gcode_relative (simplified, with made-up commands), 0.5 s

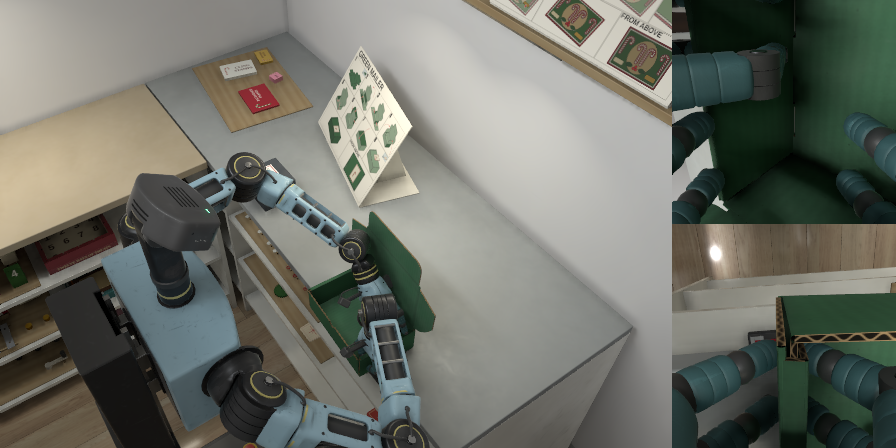R 415 -123 31, 1 5 -100, 6 100 6, 3, tips 18 -8 127, 19 11 128, -19 11 128, -19 -8 128. L 486 -85 58, -1 -65 -76, 6 76 -65, 70, tips 19 40 131, 19 -46 131, -19 -44 131, -19 40 131. Base. Camera -97 -772 1394, 37 57 -73, 83 -56 -2

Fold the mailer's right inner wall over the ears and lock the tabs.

T1 G91 G1 X0.0 Y0.0 Z0.0 A0.0 B0.0 C0.0 S0.0
T1 M100 (thumb) -0.1 -7.5 5.4
T1 M100 (index) 0.0 10.3 8.2
T1 M100 (middle) 0.0 9.9 7.8
T1 M100 (ring) 0.0 -9.3 9.8
T2 G91 G1 X-0.4 Y-0.2 Z0.1 A0.0 B0.0 C0.0 S53.6
T2 M100 (index) 0.0 6.0 0.1
T2 M100 (middle) 0.0 2.4 -0.6
